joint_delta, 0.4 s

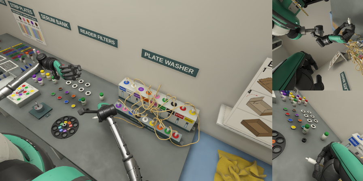R joints 33 23 -56 104 33 -63 24, 415 66 55, -9 15 -98, 78 62 2, 0, tips 18 37 106, 19 52 108, 6 43 64, -9 41 58, -21 41 52. L joints 16 40 -2 90 134 -84 -170, 475 202 274, 64 -76 9, 76 65 -1, 6, tips 18 -32 107, 18 -62 108, 6 -43 74, -9 -40 66, -21 -39 60. Torso joints 354. Base. Camera 77 -306 754, 63 32 -70, 51 -86 7

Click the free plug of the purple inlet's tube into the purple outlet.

R632506426557382371395500t502519489i504484488m500501499r499502499l500500499 L500500500500500500500499t500500500i500500500m500500500r500500500l500500500
